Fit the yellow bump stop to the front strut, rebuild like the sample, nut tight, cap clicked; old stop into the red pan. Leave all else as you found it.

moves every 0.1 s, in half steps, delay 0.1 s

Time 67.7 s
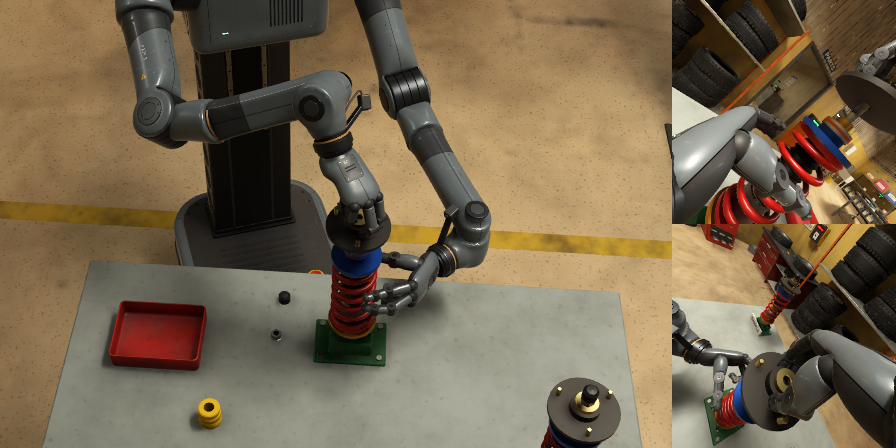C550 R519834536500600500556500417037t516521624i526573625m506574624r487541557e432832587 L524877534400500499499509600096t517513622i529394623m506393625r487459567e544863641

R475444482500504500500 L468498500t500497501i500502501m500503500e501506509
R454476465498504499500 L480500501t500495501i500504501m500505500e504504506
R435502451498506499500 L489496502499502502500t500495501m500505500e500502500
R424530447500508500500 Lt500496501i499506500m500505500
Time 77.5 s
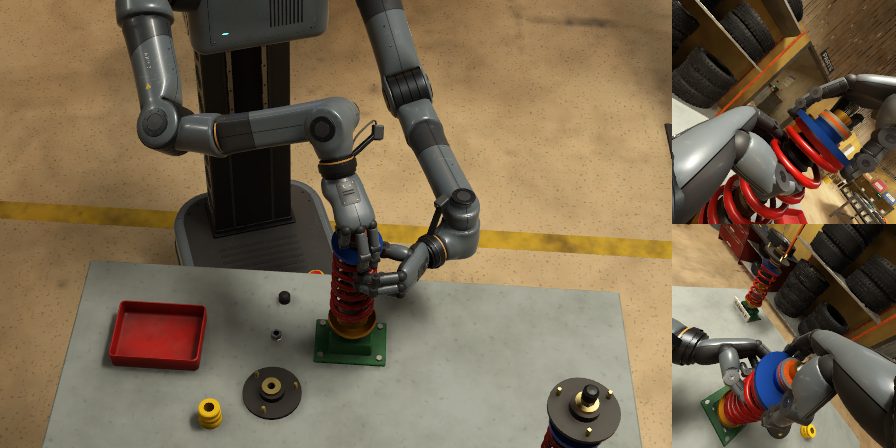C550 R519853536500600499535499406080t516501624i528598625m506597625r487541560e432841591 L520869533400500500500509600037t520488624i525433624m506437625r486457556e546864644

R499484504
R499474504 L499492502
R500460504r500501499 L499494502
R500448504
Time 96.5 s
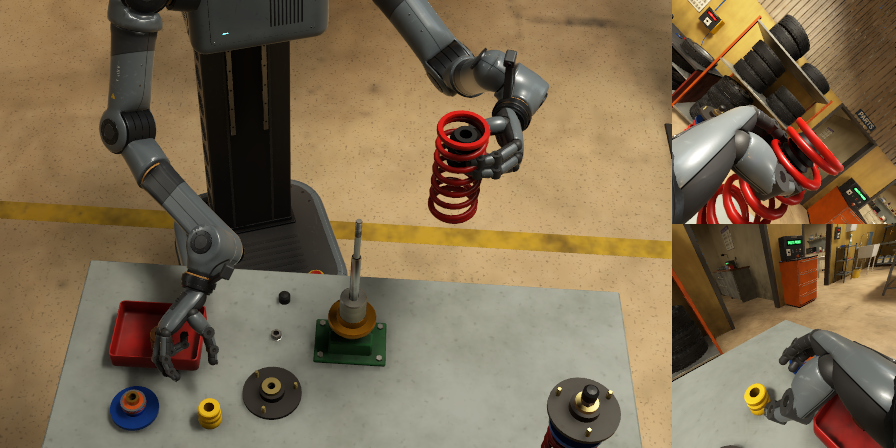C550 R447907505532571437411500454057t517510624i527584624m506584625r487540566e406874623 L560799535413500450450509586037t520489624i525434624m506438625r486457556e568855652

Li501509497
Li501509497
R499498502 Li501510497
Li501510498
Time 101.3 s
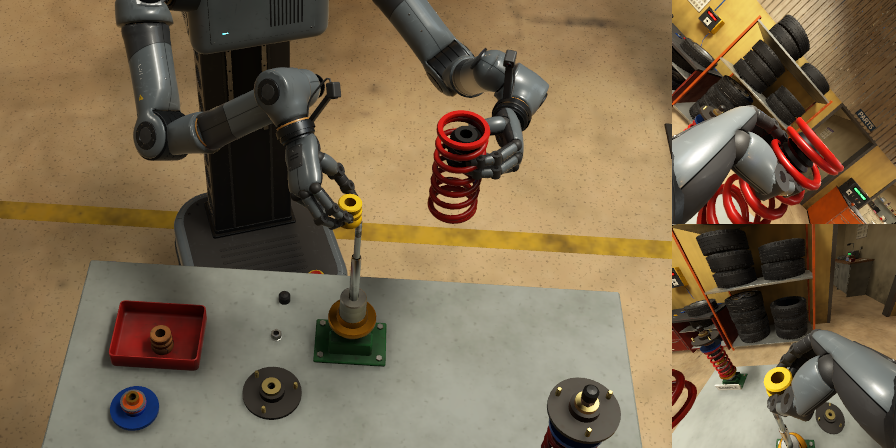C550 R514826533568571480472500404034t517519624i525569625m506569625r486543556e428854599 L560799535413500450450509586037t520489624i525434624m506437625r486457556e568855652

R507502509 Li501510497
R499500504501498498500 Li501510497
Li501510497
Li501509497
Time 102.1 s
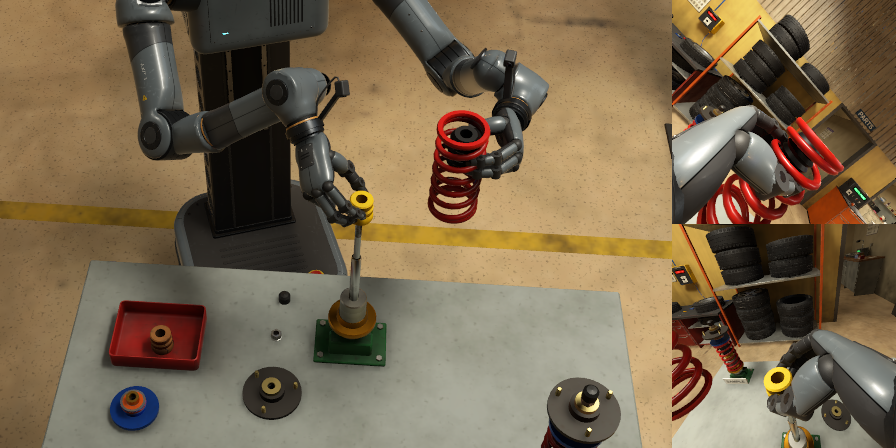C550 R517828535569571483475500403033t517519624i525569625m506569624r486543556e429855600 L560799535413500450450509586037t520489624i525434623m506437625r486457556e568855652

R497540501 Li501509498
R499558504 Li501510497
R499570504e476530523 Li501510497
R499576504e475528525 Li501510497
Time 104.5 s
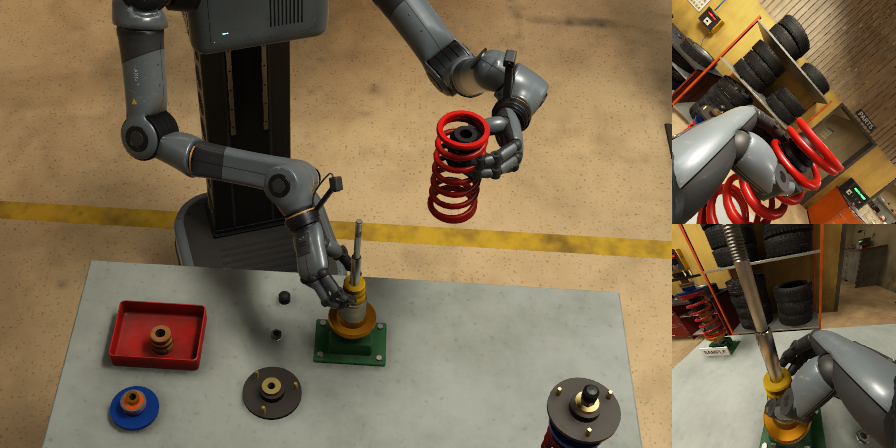C550 R517884535569571483475500403052t517511624i527580625m506579625r487541560e417872618 L560799535413500450450509586037t520489624i525434624m506438625r486457556e568855652

Rt500501500r500500504 Li501509498
Li501509497
Rr500500502 Li501510497
Li501510497
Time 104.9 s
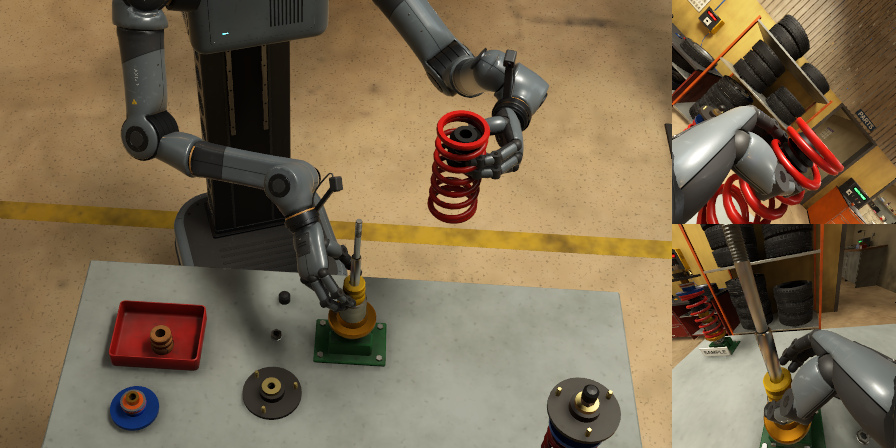C550 R517884535569571483475500403057t517510624i527583625m506583625r487540566e417872618 L560799535413500450450509586037t520489624i525434624m506437625r486457556e568855652

Li501509498
Lt503462491i501509498
Li501509498
R492490505t500495500i501505500m500506500 L489496502500504500500t502462491i501510497
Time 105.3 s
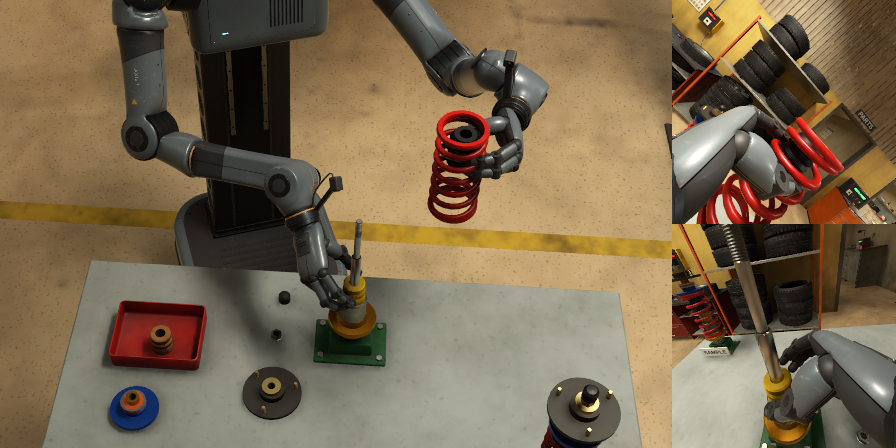C550 R517884535569571483475500403057t517510624i527583625m506583625r487540567e417872618 L560799535413500450450509586037t520489624i525433624m506437625r486457556e568855652

R477476508t500489500i501511500m500512500 L471500502500510500500i501510497
R457460511t500484500i501515500m500516500 L447502499502520501500i501510497
R436444511t500483499i501513500m500517500 L423502494502528501500i501510497
R416452500500498506500t500488498i501508499m500512499 L409500492500532500500i501510497
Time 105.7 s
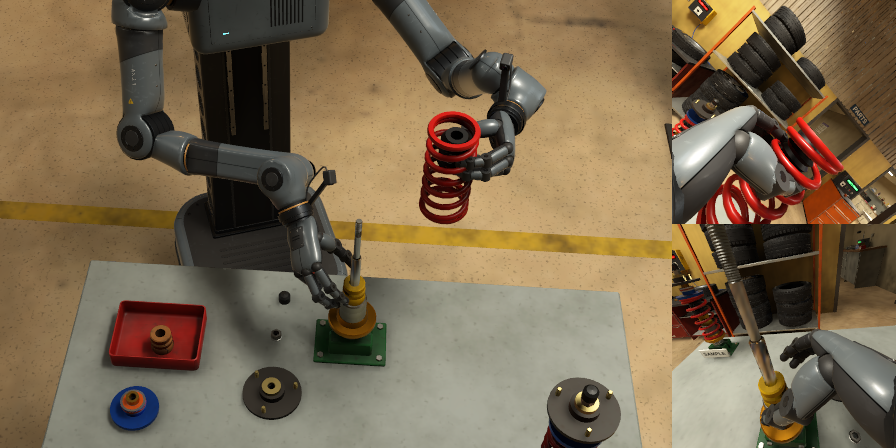C550 R511878536569571482475500403085t517496624i528597625m506597625r487540567e411873619 L552801535409500460460508591037t520489624i525434624m506438625r486457556e567854649

R406482483499490514500i501507498m500507499e429482490 L404498493500534500500i501510497
R404508465499486519500e423472483 L402494492500536500500i501510497
R405524457500484522500m500501500 L404490493500536500500i501510497
R406532455500484523500i500503499 L419496494500532500500i501510497
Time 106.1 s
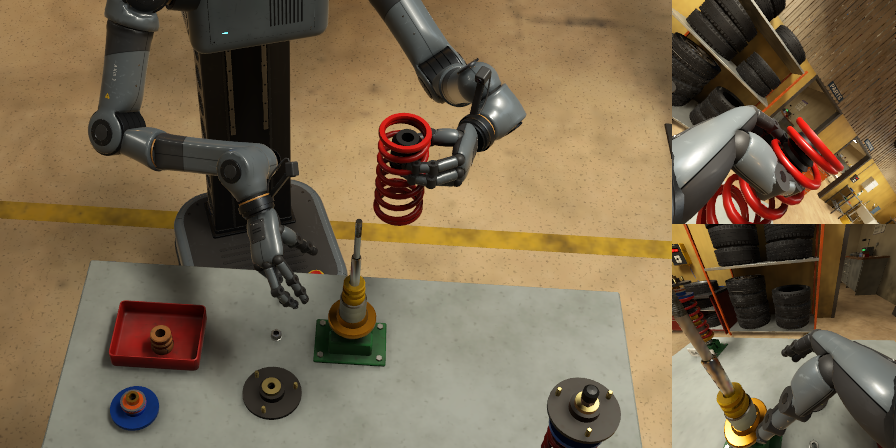C550 R493875533563576486480498402096t517487622i529603624m506607624r487540567e399869617 L534801534402499481481509598037t520489624i525434624m506438625r486457556e563852643

R408532456500484523500 L441504497501522498500i501509498
R410530456498486521500 L466526500501512498500i501509498
R410530456498486521500e449462487 L486552503500506500500i501510497
R408532456500486522500 L497578503t501462491i501510497
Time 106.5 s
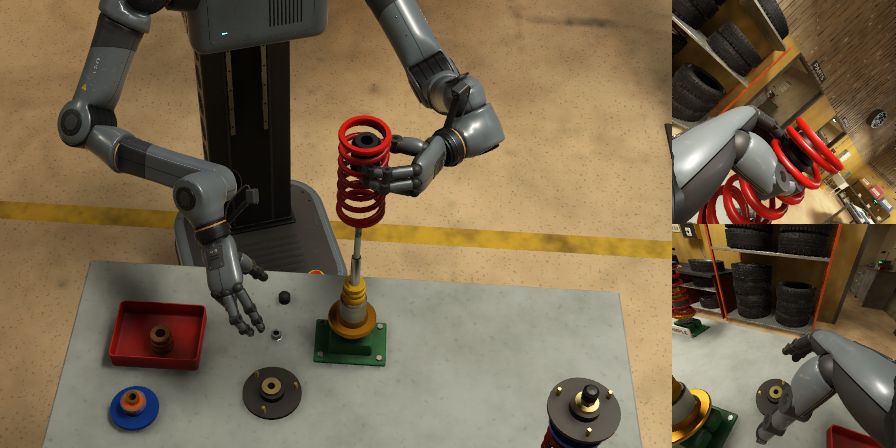C550 R470884522549587492494495400096t517487622i529606624m506607624r487540567e384861614 L519805533400500500500509600037t520489624i525433624m506438625r486457556e557852638

R408532454500486523500 L500592500i501510497
R408532454498486523500 L500590500i501510497
R410532456498484521500 L499576502i501510497
R409532458500484522500 L499558504i501509498
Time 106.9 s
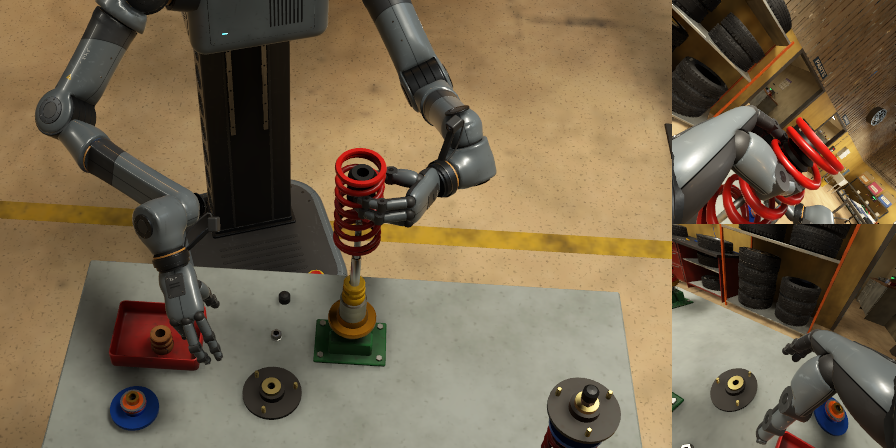C550 R453891512536593496505494400096t517487622i529606623m506607624r487540567e379855612 L519822533400500500500509600037t520489624i525434624m506438625r486457556e554858641

R410532456500486522500 L499542504i501509498
R410532456498486523500 L501532503i501510497
R410532456498486523500 L499526502i501510497
R416538461498484523500 L499516502i501510497
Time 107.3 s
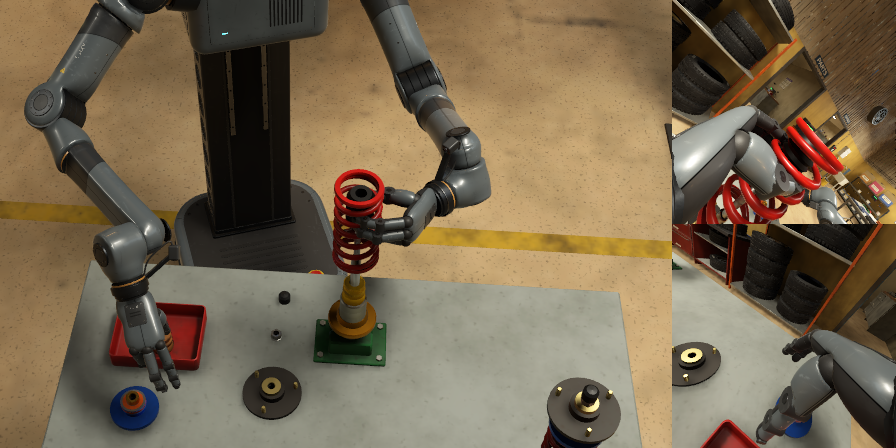C550 R430899502519598500518496402096t517487622i529606623m506607624r487540567e377847607 L520835533400500500500509600037t520489624i525434624m506438625r486457556e552861644

R431548467500484523500 Li501509497
R455548478498486521500 Li501509497
R480538490498488516500 Li501509498
R494526500498494512500 L499496504i501509498
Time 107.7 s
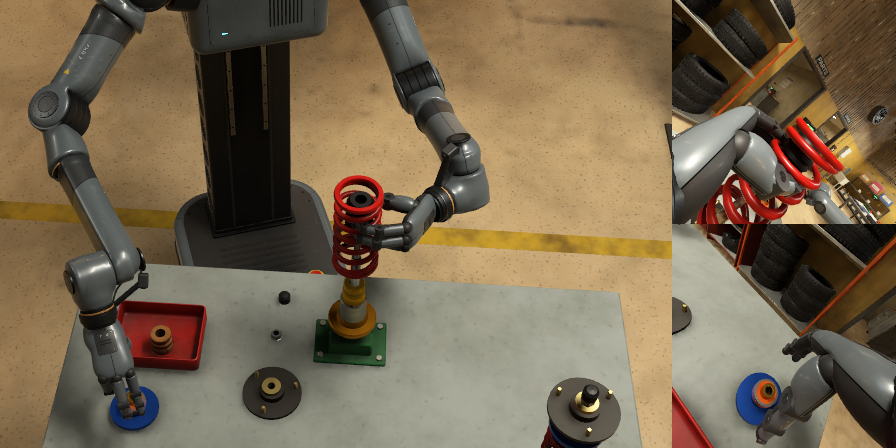C550 R417909495504600500530499404096t517487622i529606623m506607624r487540567e381846602 L519837533400500500500509600037t520489624i525434623m506438625r486457556e552861644

R499510502500498506500 Li501510498
Li501510497
L499494502i501510497
Li501510497
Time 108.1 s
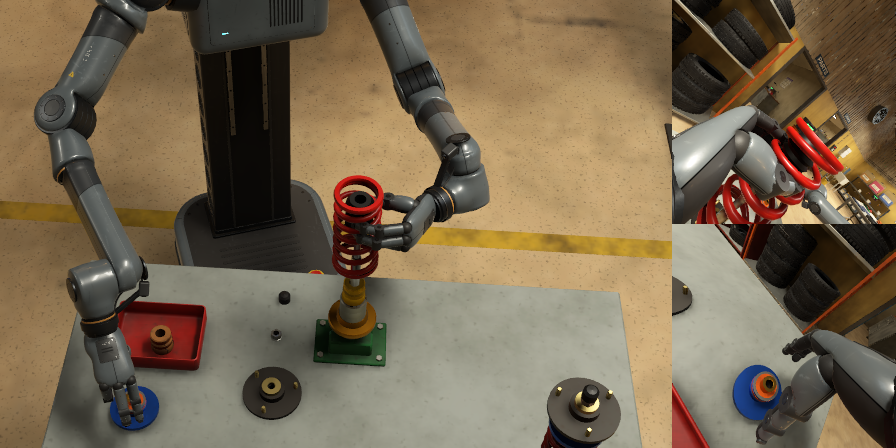C550 R417912495500600500532501405096t517487622i529606623m506607624r487540567e383846602 L519837533400500500500509600037t520489624i525434624m506438625r486457556e552861644

R501508503498500499500 L501504503i501509497
R504524506 L501520503i501509497
R506540507498500499500 L499536502i501509498
R509544505 L499548502i501509498
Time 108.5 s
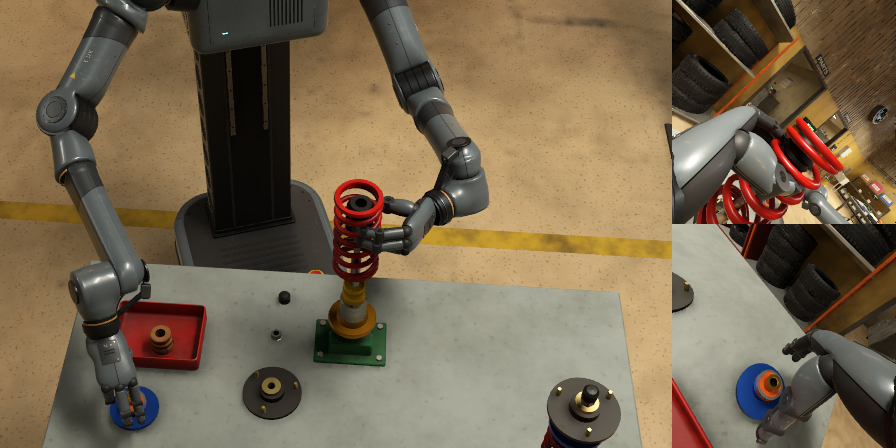C550 R417916495500600500532500405096t517487622i529606623m506607624r487540567e383847602 L519840533400500500500509600037t520489624i525434623m506438625r486457556e551862644

R504542506498500499500 L499556502i501510498
R503534503 L499558502i501510497
R501528503t500505501i500495501m500495500 L499548502i501510497
R499524502 L499536502i501510497
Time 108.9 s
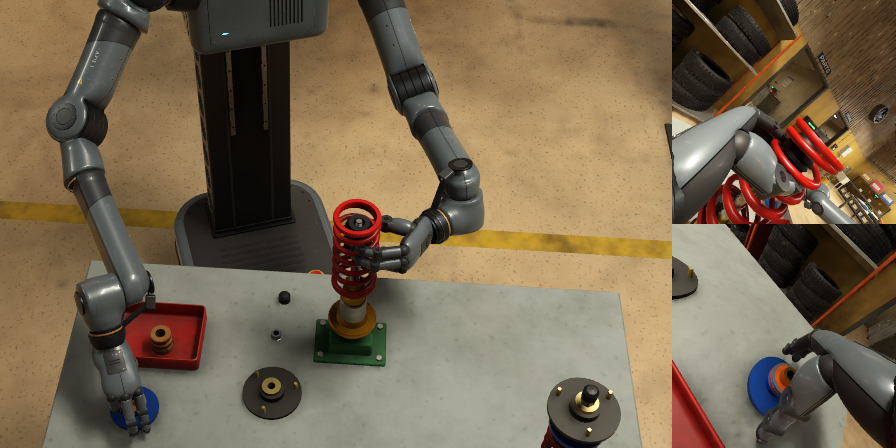C550 R418924496500600499532499405096t517487622i529606624m506607624r487540567e387850602 L519853533400500500500509600037t520489624i525434624m506438625r486457556e549864645

R499518502t500507501i500496500m500495500 L499524502t501462491i501509497
Rt500505501i499494500m500495500 L499520504i501509497
R499498502i499494500m500495500 L499518504i501509498
Rt500499500i500499500m500494500 L499518502i501509498
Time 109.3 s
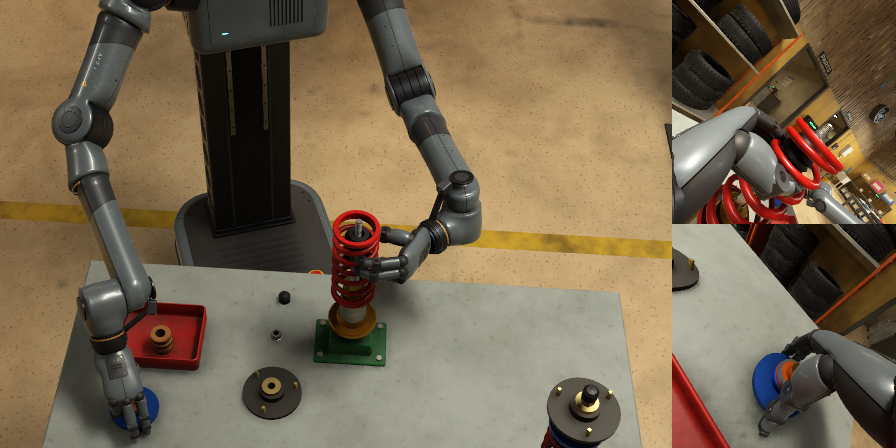C550 R418928496500600499532499405088t517494623i528598624m506599624r487540567e390852602 L519860533400499500500509600037t520488624i525433624m506437625r486457556e547865645

Rt500497500m500494500 L499514502i501510498
Rm500499500 Li501510497
Rt500508502i499492501m500495500r500500499 Li501510497
R499496502t500519503i499487501m500491500r500500497 Li501510497
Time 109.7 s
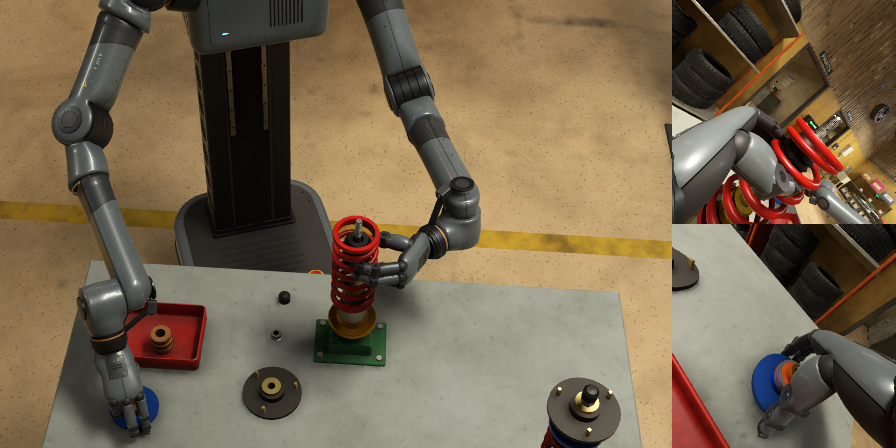C550 R418928496500600499532499405087t517493624i528597625m506596624r487540567e390852602 L519862533400500500500509600037t520489624i525434624m506437625r486457556e547865644

R499492502t500527503i499484501m500487500 Li501509497
R499488502r500500497e490492498 Li501509497
R499488502t501527502i499484501m500486499r500500497 Li501509498
Rt502526502m500485499r500500497 Li501509498
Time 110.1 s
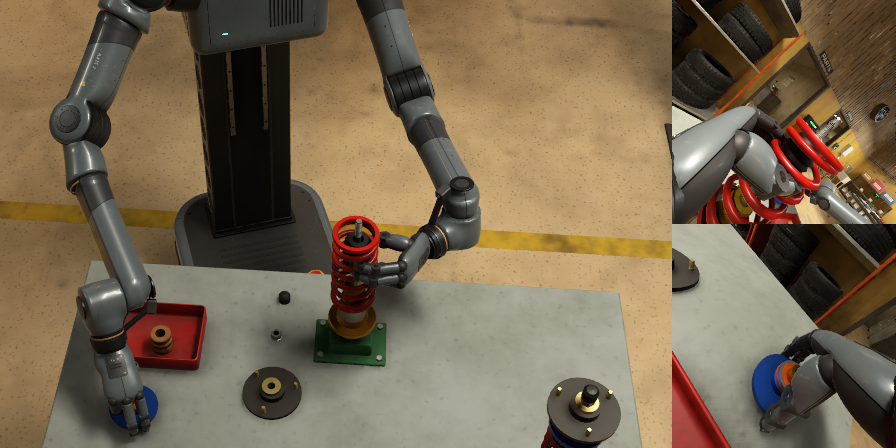C550 R418927496500600499532499405082t516497624i528595625m506595624r487540563e388851602 L519862533400500500500509600037t520489624i525434624m506437625r486457556e547865644

R501492503r500500497 Li501510498
Rr500500497 Li501510497
Li501510497
Rr500501498 Li501510497
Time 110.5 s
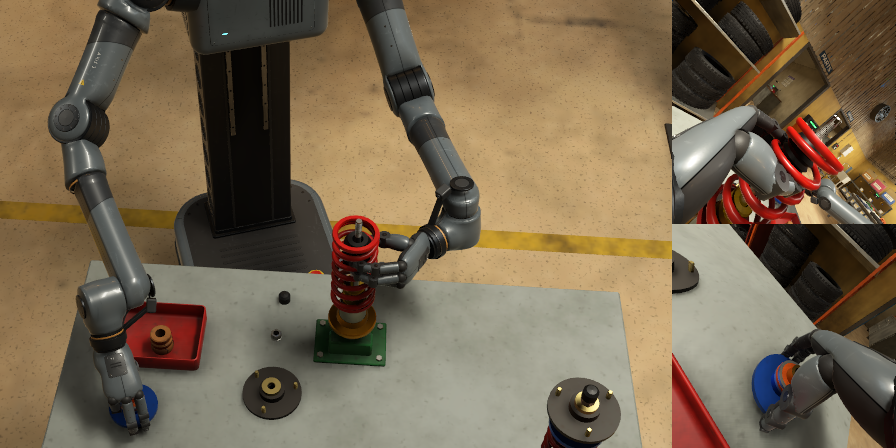C550 R418926496500600499532499405081t516497624i528595625m506595625r487540559e388851602 L519862533400500500500509600037t520489624i525434624m506437625r486457556e547865644

R499494502 L499496504i501509497
R499484502 L499504504i501509497
R499472502r500501499 L500512504i501509498
R499460502 L501514503i501509498
R501450503 L499514502i501510498
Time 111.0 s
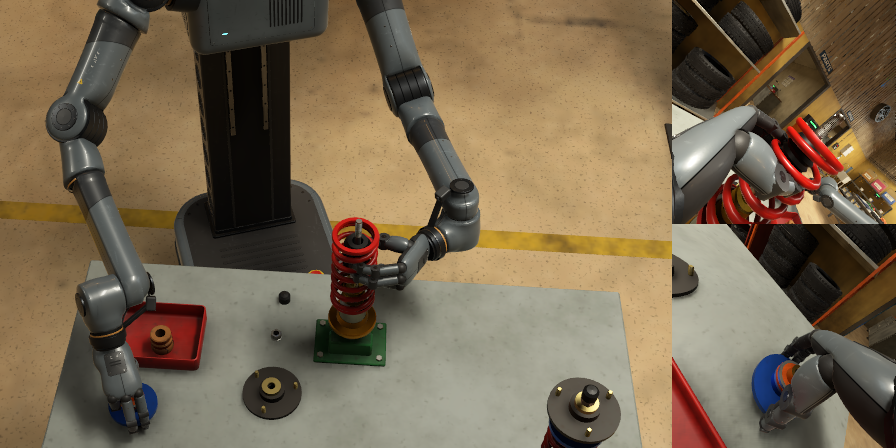C550 R418924496500600499532499405081t517497624i528595625m506595625r487541558e387850602 L519864533400500500500509600037t520489624i525434624m506437625r486457556e547865644

R505434504 L499512504i501510497
R510420506 L499512504i501510497
R520406510 Li501510497
R531398514 Li501509497
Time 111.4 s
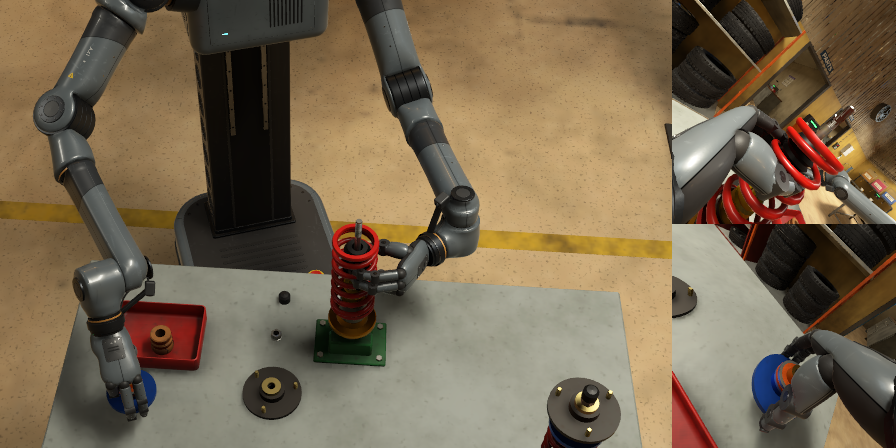C550 R419911496500600499532499405081t517497624i528595625m506595625r487542557e381846603 L519868533400500500500509600037t520489624i525434624m506438625r486457556e546865644

R542398518500498500500 Li501509497
R553404523e486470492 Li501509498
R561410526 Li501509498
R566416528 L501496503i501509498
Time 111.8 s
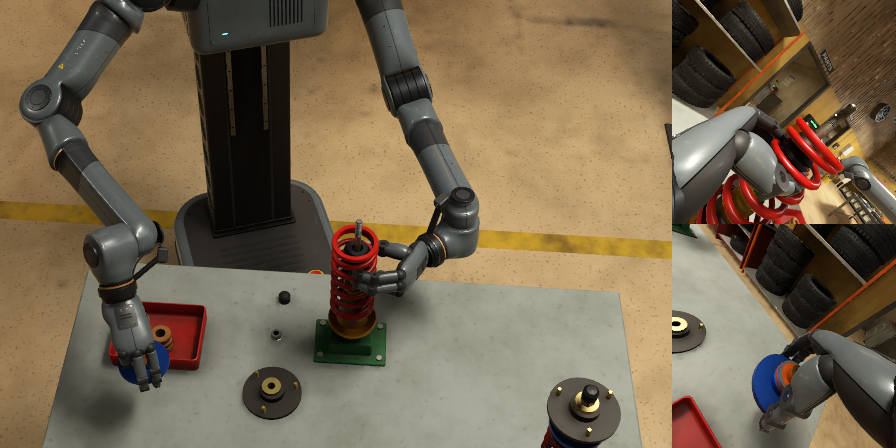C550 R430889500500600498532498405081t517497624i528594625m506595625r487542557e376839602 L519868533400500500500509600037t520489624i525433624m506437625r486457556e546864644

R570418529 Li501510497
R571422532500498500500 Li501510497
R575424533 Li501510497
R578428532 L499494504i501509498
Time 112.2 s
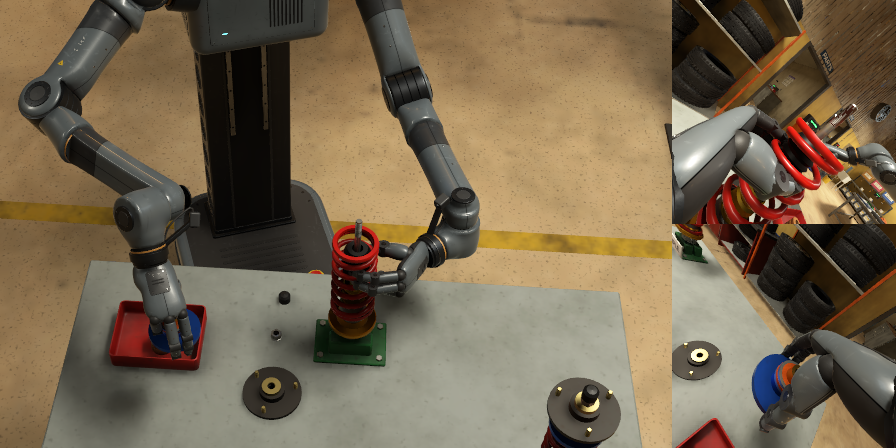C550 R443874505500600498533498406081t517497624i528594625m506595625r487542557e378837600 L519868533400500500500509600037t520489624i525434624m506437625r486457556e546864644

R579430533 Li501509498
R581432534500498500500 Li501509497
R582434536 Li501510497
R582436536e546478471 Li501510497
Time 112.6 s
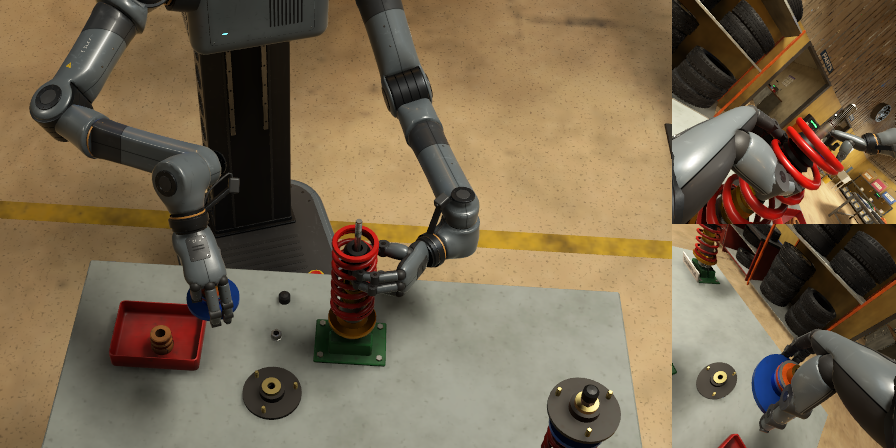C550 R460860512500600498533498406081t517497624i528594625m506595625r487542557e385835594 L519868533400500500500509600037t520489624i525434624m506437625r486457556e546865644

R584438537e549476472 Li501509498
R584440537500498500500e555478474 Li501509498
R586442538t503526502r500501499e561476474 Li501509498
R586444538 Li501510497
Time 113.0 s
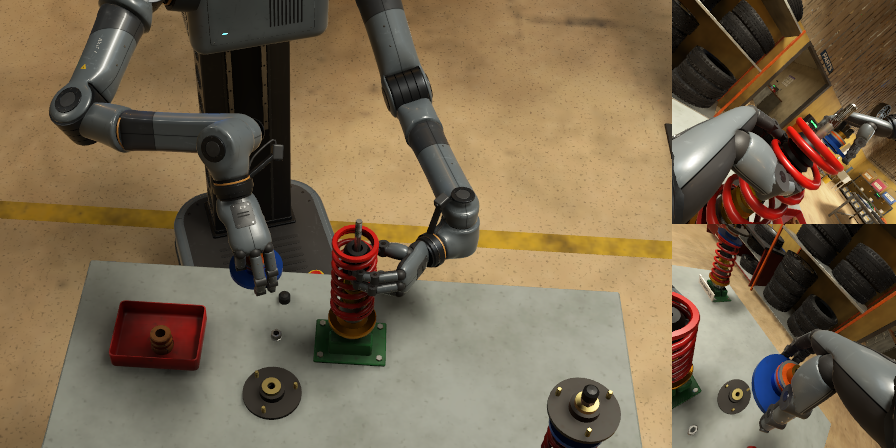C550 R481846520500600499534499406081t517497625i528594625m506595625r487542557e400829587 L519868533400500500500509600037t520489624i525433624m506437625r486457556e546864644

R589444537501498498500 Li501510497
R589448537 Li501510497
R588452538 Li501509497
R585458540 Li501509497
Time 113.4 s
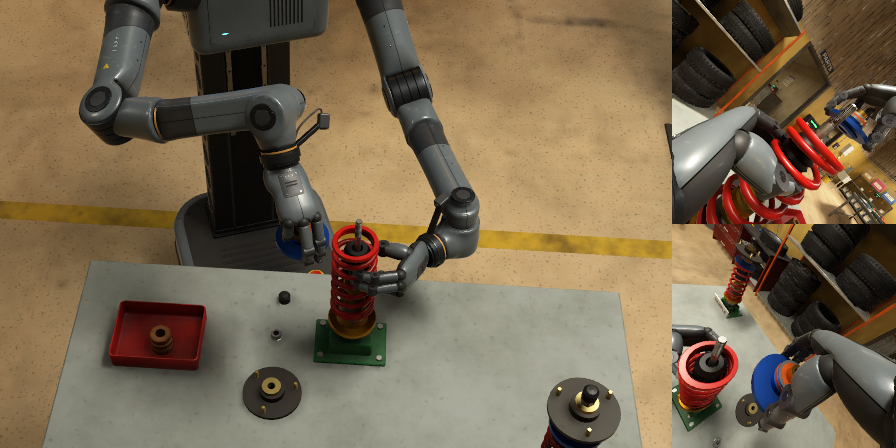C550 R498836527501600499535499406081t518497625i528595625m506594625r486543556e411825584 L519868533400500500500509600037t520489624i525434624m506437625r486457556e546865644

R574468535 Li501509498
R562478528498498499500t500526502i499484501 Li501509498
R545490522 Li501510498
R528498515 Li501510497
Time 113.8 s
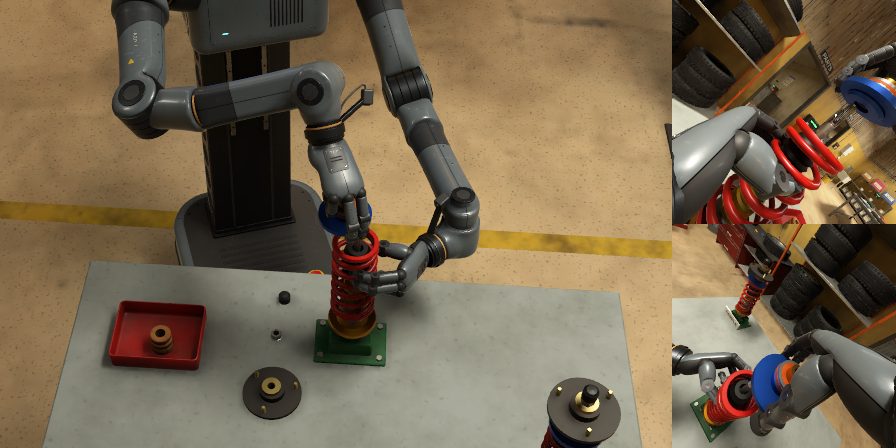C550 R516830534500600499536499407081t518497625i528595625m506594625r486543556e427819583 L519868533400500500500509600037t520489624i525433624m506437625r486457556e546865644

R513498510 Li501510497
Li501510497
R499496504 Li501509497
Li501509497
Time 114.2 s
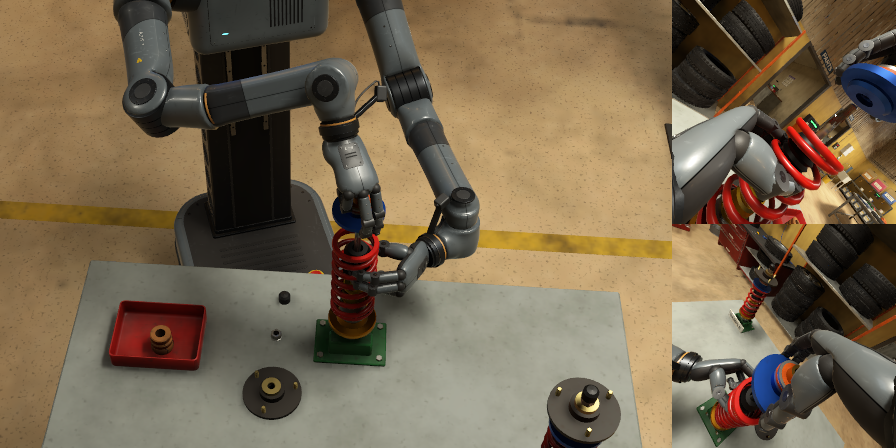C550 R519830535501600499536499407081t517497625i528594625m506594625r486543556e429819584 L519868533400500500500509600037t520489624i525434624m506437625r486457556e546865644

Li501509498
Li501509498
Li501509498
R498494506 Li501510497
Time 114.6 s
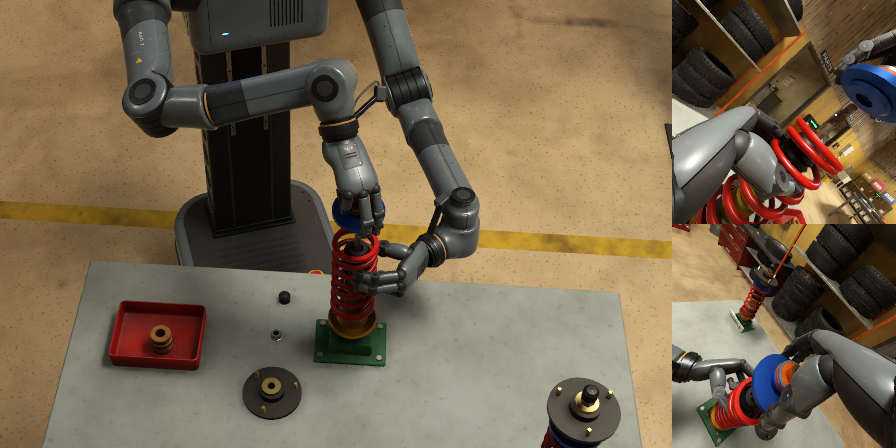C550 R519830535501600499536499407081t517497625i528594625m506594625r486543556e429819584 L519868533400500500500509600037t520489624i525434624m506437625r486457556e546865644

Li501510497
Li501510497
Li501509498
R499496504 Li501509498
R499500502 Li501509498
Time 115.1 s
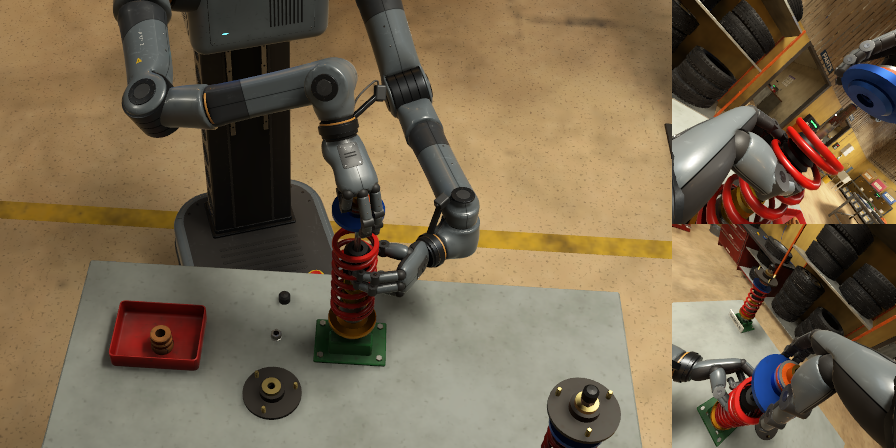C550 R519830536501600499536499407081t517497625i528594625m506594625r486543556e429820584 L519868533400500500500509600037t520489624i525434624m506437625r486457556e546865644

R499506502 Li501510497
R501512503 Li501510497
R501512503 Li501510497
R499512502e494502500 Li501509497
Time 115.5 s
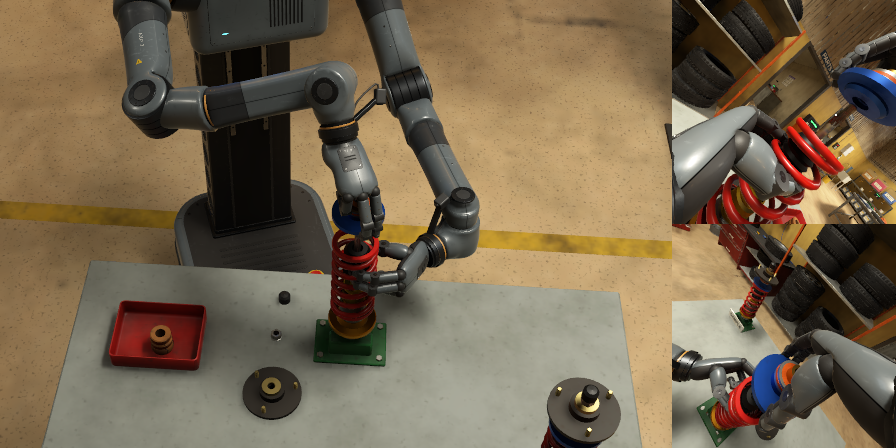C550 R519833535501600499536499407081t517497625i528594625m506594625r486543556e429821584 L519868533400500500500509600037t520489624i525434624m506437625r486457556e546865644

R499510502 Li501509497
R499506504 Li501509498
Li501509498
Rt500525502i499484501 Li501509498
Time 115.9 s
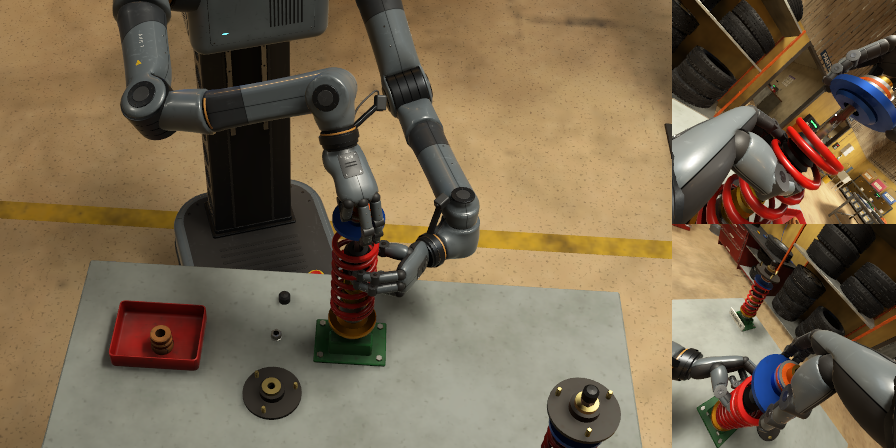C550 R519835535501600499536499407081t517497625i528594625m506594625r486543556e428821584 L519868533400500500500509600037t520489624i525434624m506437625r486457556e546865644

Li501510497
Li501510497
R499504504 Li501510497
R499522504 Li501509498
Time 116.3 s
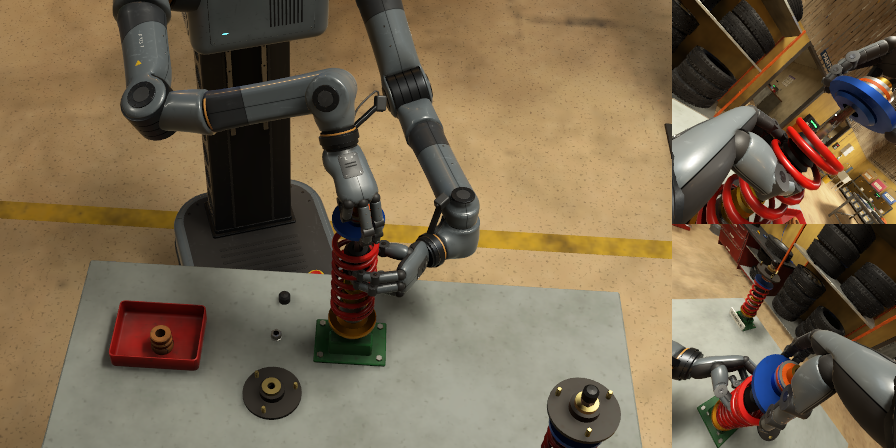C550 R519836535501600499536499407081t516496624i528594625m506594625r486543556e428822584 L519868533400500500500509600037t520489624i525434624m506437625r486457556e546864644

R499538504 Li501509498
R499544504 Li501509498
R497542503 Li501510497
R498536506 Li501510497
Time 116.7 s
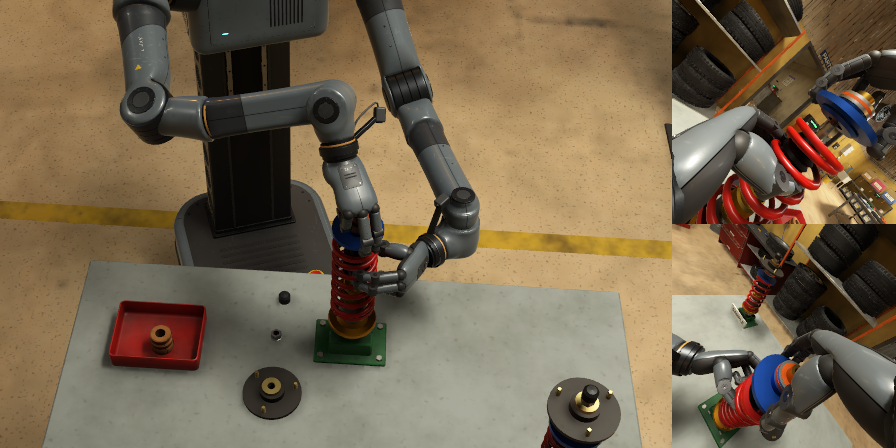C550 R519843535501600499536499407081t516496624i528594625m506594625r486543556e427825585 L519868533400500500500509600037t520489624i525434624m506437625r486457556e546865644

R498530506 Li501510497
R499520504 Li501509497
R497514503t500513502i500492501m500493500 Li501509497
Rt500501500i500501500m500500501 Li501509498
